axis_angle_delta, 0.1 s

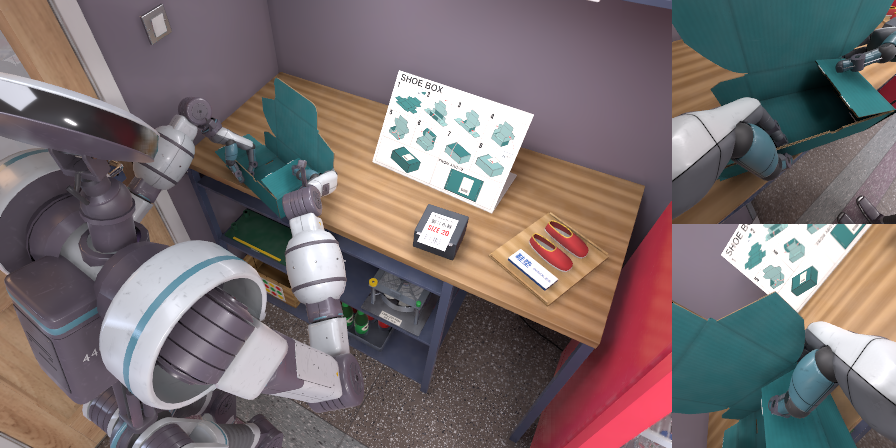R 678 153 951, 37 87 -32, 79 -48 -39, 59, tips 23 17 154, 30 96 154, 6 96 155. L 581 353 890, -41 -36 -84, -91 27 33, 0, tips 23 -48 152, 29 -65 152, 6 -69 152. Base. Camera -82 -587 1953, 49 42 -77, 60 -80 -6

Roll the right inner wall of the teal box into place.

right position: -0.1 0.0 -0.5; rotation: -0.70 -0.08 -0.71 6.4; gripper: 6.5; thumb: -0.3 -0.5 0.0; index: 0.0 0.4 0.0; middle: 0.0 0.4 0.0
left position: -0.1 -0.1 -0.8; rotation: 0.19 0.98 0.05 0.5; thumb: 0.1 -2.2 -0.9; index: 0.0 1.0 -0.4; middle: 0.0 0.3 -0.1
base: 0.0 0.0 0.0
